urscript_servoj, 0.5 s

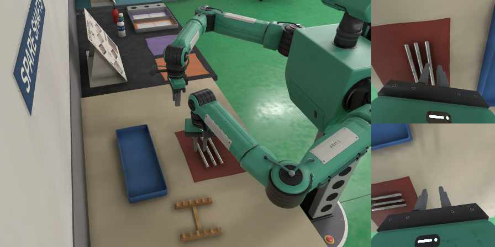R joints 95 45 -93 102 -87 90 -123, 589 -225 96, 0 0 -100, -1 -100 0, 30. L joints 80 20 -80 97 -100 98 -32, 567 22 51, 0 1 -100, 96 -29 0, 20. Torso joints 604. Base. Camera 845 779 847, -22 -73 -65, -96 28 0
servoj([1.6544, 0.7938, -1.6207, 1.7824, -1.5158, 1.5667, -2.1457]) # right
rq_move(185) # right
servoj([1.3882, 0.3553, -1.3968, 1.6875, -1.7395, 1.7035, -0.5636]) # left
rq_move(209) # left
set_torso([0.604])
set_base([0.000, 0.000, 0.0000])

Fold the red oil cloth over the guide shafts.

servoj([1.6211, 0.6259, -1.6304, 1.6966, -1.5502, 1.5350, -2.0623]) # right
servoj([1.4138, 0.4393, -1.4162, 1.6719, -1.7158, 1.6720, -1.2429]) # left
rq_move(216) # left
